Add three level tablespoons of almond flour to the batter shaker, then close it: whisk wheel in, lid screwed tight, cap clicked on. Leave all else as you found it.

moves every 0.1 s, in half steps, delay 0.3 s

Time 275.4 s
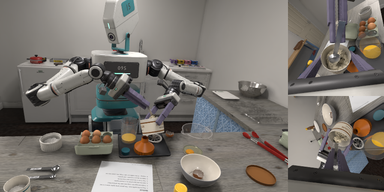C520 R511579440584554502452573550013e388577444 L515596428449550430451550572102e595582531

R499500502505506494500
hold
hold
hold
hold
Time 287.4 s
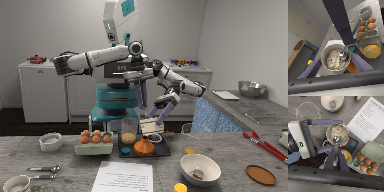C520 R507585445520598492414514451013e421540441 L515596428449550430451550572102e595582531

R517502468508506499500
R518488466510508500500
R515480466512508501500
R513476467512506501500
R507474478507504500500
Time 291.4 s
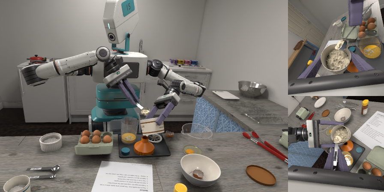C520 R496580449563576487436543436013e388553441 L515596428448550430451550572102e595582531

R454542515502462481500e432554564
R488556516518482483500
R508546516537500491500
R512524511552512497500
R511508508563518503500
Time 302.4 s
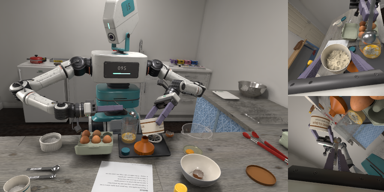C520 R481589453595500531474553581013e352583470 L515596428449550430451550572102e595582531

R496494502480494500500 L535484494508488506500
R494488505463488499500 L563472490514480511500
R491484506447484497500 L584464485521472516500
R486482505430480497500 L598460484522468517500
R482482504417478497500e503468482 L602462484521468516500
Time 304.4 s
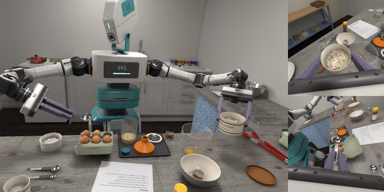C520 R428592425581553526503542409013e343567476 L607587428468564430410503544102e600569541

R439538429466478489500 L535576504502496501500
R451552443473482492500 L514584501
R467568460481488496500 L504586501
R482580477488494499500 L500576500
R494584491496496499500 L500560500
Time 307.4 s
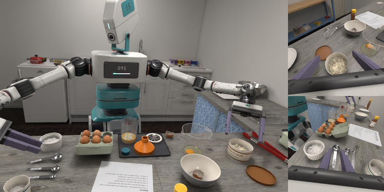C520 R407614402578556528534500406032e361577458 L623603430470566431408500540128e599573535

R548462523479470524500 L378478528519490494500
R548460523478470526514e516464479 L374478530521490496485
R546458522478470526500e517450478 L374476530521490496500
R546458522478470526513e524448475 L373480532521492496487
R547458521479468524500e529444474 L372488531521492496500
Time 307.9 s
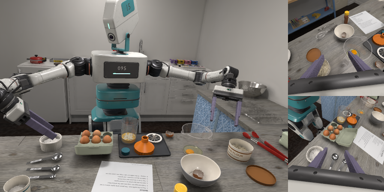C520 R419600409555577532558493419077e361570456 L597591436479577440405499532084e601566546

R546458519479468524513 L374498530520492497490
R546458519478470526500e540438477 L377508530517492498500e488500433
R542462517480474523505e538432483 L378516528515494496492e483498427
R530470513485480516500e530444490 L381526528514494498500
R518484506491488508500e519466494 L384534528514494498492
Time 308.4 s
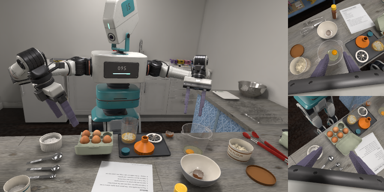C520 R432589414524594526580496441108e368556450 L562588445488588453403499523056e600565537

R508492503498494503500 L388542526514494498500
R502498501 L403554522511496498500e465512433
L438576516506498499500e479524472
L470582510503498500500
L489564504
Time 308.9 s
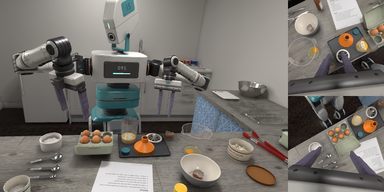C520 R438583417509598519588501452113e375543447 L530597452494593464401500517040e593566514

L497540500
hold
L500504500
hold
hold
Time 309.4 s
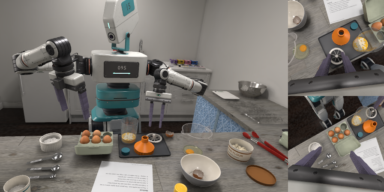C520 R438583417510598519588500452113e375543447 L524613454495594466401501516040e590573511

L500512500500500500496
L502524501500500500494
L502536501
L502544501
L500544500
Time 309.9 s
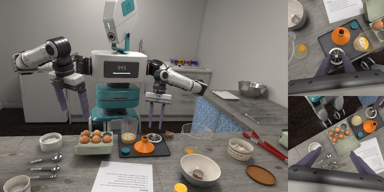C520 R438583417510598519588500452113e375543447 L524615454495594466401501516039e590574512

L500538500
L500530500
L501524498
L500514500
hold
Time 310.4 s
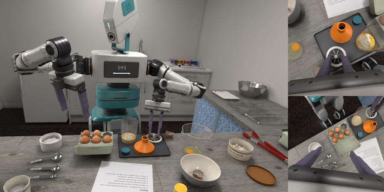C520 R438583417510598519588500452113e375543447 L524626454495594466401501516034e590579515

hold
L500500500500500500466
hold
hold
hold
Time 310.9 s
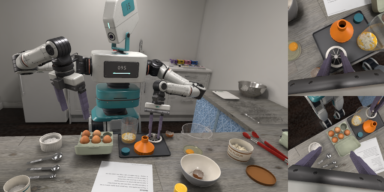C520 R438583417510598519588500452113e375543447 L524629454495594466401501516034e590580516

hold
hold
hold
hold
L500484500
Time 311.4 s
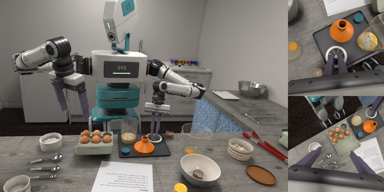C520 R438583417510598519588500452113e375543447 L524629454495594466401501516012e590580516

L500462500
L500434500
L500412500
L494400498
L482402497502500501500e487446458
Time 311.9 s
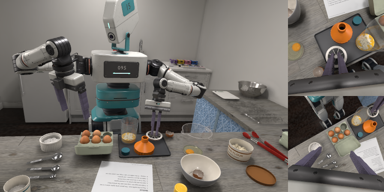C520 R438583417510598519588500452113e375543447 L524623454495594466401501516012e590579515

L455422493e477432445
L431448488e463422437
L436474489e466448449
L456492492
L480500497
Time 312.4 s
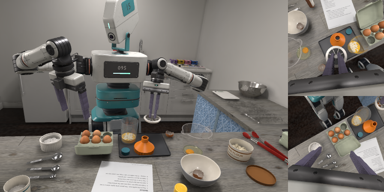C520 R438583417510598519588500452113e375543447 L517599453495594466401500516012e587565504

L494498498
hold
hold
L488502499
L474502495
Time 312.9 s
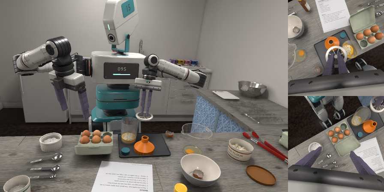C520 R438583417510598519588500452113e375544447 L509597452495594466401500516012e580557496

L458502493
L446502492
L442502491
L446504492
L462512494
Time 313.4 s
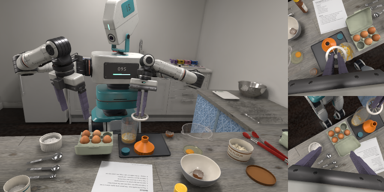C520 R438583417510598519588500452113e375544447 L502597450495594467401500516012e576557492

L481518496
L493522500
L497520500
L500514500
L500510500
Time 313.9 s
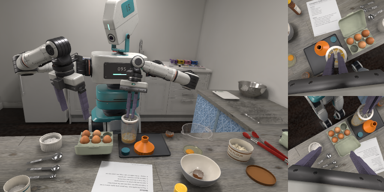C520 R438583417510598519588500452113e375544447 L492600449495594466401500516012e566557484

hold
L500502500
hold
hold
L500502500500500500520
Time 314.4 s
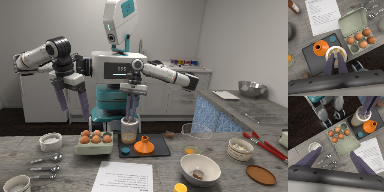C520 R438583417510598519588500452113e375544447 L492603449495594466401500516012e566559484

hold
hold
hold
hold
hold
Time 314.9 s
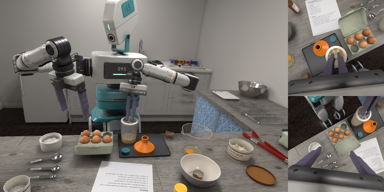C520 R438583417510598519588500452113e375544447 L492603449495594466401500516012e566559484

R509502502497498500500 L500492500
R524504505497496500500e508486499 L500478500
R550508510496490502500e526470495 L508464503495506504507
R576510515493482502500e547468488 L520452513488514509500
R596514520492478501500e562480481 L536458522482522514520
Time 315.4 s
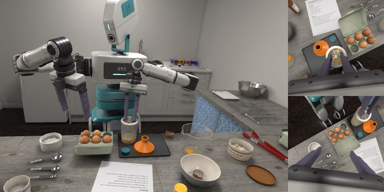C520 R439584417510598518588500453113e376544447 L492602449495594466401500516032e566559484

R602516522492478501500e573488480 L547478528473532520500
R600516520492478501500 L552494531469536524512
R600514520492480501500 L555498534469538524500
R598514519492480501500 L551504536470536523514
R594514518490480500500 L547510533470536520500
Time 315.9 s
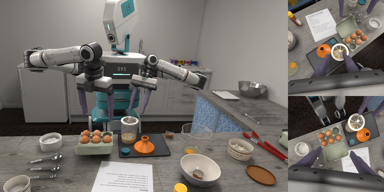C520 R462587422505599513595499469113e390538443 L500593454475585454407493536062e582560497

R587514518490480500500 L543514530471534518513
R572512514493484500500 L535518524475528516500
R558512509494488501500 L527520518479522514500
R551512509494488501500 L524522515482520514500
R550518510494490501500 L526524515483520512513
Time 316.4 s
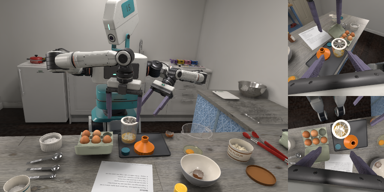C520 R488591427501600505599499488113e413537441 L513596463443563447427490567091e602566549

R546528509497492500500 L525526514482520511500
R542538507497492500500 L522530514482520511500
R541542506497494500500 L521532516483520512504
R540558507498496499500 L518526516484518511500
R537580508 L515520514487516508500
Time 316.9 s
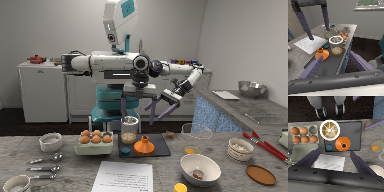C520 R502597430500600502600500498113e428538443 L520603468426546450442494581104e600557568

R526574505 L508512506492510504500
R518550503
R508524503 L499500502
R503508502
hold
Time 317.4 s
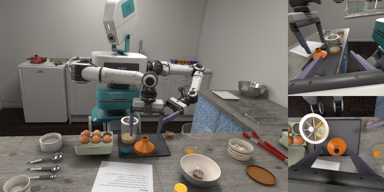C520 R511614432500600501600500501113e437547444 L524608470417534456453500588108e600559568

hold
R498510499
R497524498
R497536498
R498544499
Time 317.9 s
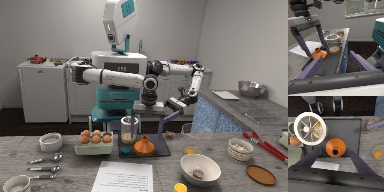C520 R512616432500600500600500501113e438549444 L524608471417535456453500588108e600558568

R498544499
R501538498
R500530500e500510500
R500524500e500506500
R500514500e497502500
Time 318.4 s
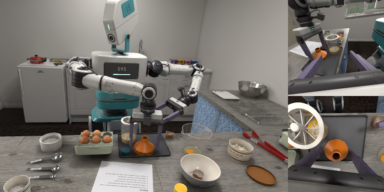C520 R511627431500600500600500501113e437554444 L524608471417535456453500588108e600558568

hold
hold
R500498500500500500464
hold
hold
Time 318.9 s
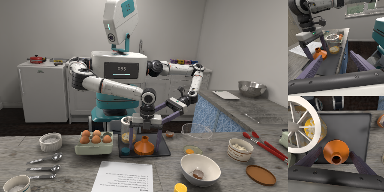C520 R511631431500600500600500501113e437555444 L524608471417535456453500588108e600558567

hold
hold
hold
hold
hold
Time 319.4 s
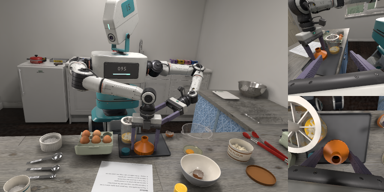C520 R511631431500600500600500501094e437555444 L524608471417535456453500588108e600558568

R500486500500492500500 L487506490
R500466500500484500500 L470512480
R501440498500470500500 L447518465499500502500
R500420500500456500500 L427524450499500502497
R500406500502446501500 L419528444
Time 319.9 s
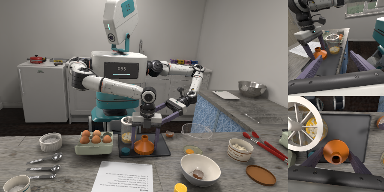C520 R511629431500600500600500505094e437555444 L521609469417535456453500588108e600559567

R499404502502438501500 L421528445e492554414
R495408506500432500500 L435522456
R489416512500430500500 L450514467
R476440522500434500500 L458510476
R467468533500442500500 L461506478
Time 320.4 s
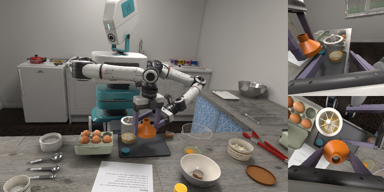C520 R511605432500600501586500551094e437544445 L502616456417533456453500588105e600576548

R470488527500458500500 L467504480
R480496517502474501500 L474504485501500498460
R493498510502488501500 L486502492501500498460
L497500498500500500460
hold
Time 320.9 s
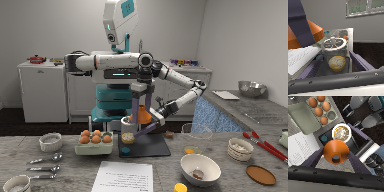C520 R504594438500600500549500587094e431538444 L491618449417534456453500588105e597580534

R500500500 L502500501500500500471
hold
hold
hold
hold
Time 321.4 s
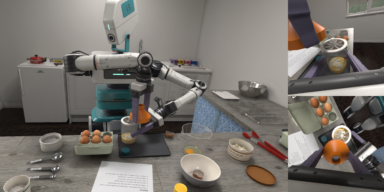C520 R504594439500600500546500589094e430538444 L490618448417534456453500588081e596580531

hold
R487500510
R475502524
R459502537
R451504545500500500500
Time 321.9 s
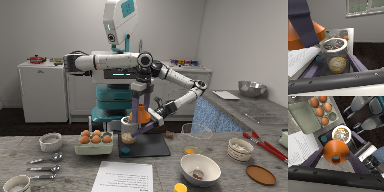C520 R504594439500600500546500589094e430538444 L490618448417534456453500588080e596580531

R455516539496500495500
R470528527496500489500
R482532514496500489500
R494528505496500492500
R500522500498500496500
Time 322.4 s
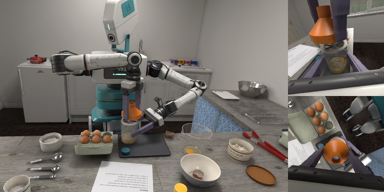C520 R493596449503600497546501589094e418539441 L490618449417534456453500588080e596580532

R503516500
R505508496
R508504496
R505506496502500504500
R501508498505500506500
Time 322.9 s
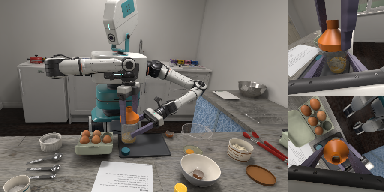C520 R492603450508600495546500589094e412543440 L490618449417534456453500588080e596580532

R500508500504500508500
R499508502504500508500
R499508502502500507500
R497508500502500507500 L497500500
hold
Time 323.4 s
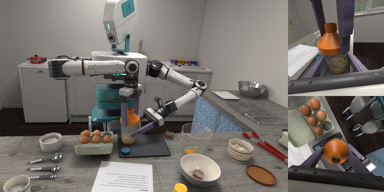C520 R492604449503600498546500589094e416544440 L490618449417534456453500588080e596580531

hold
hold
hold
hold
hold
